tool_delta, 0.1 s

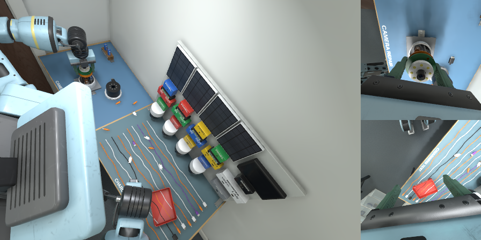R 45 690 14, 0 100 0, -2 0 100, 110. L -256 820 647, 1 100 1, 88 -1 47, 67. Base. Camera 940, 28 84 45, 95 -32 0

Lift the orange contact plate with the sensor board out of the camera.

L502504500500500500488 B500500500
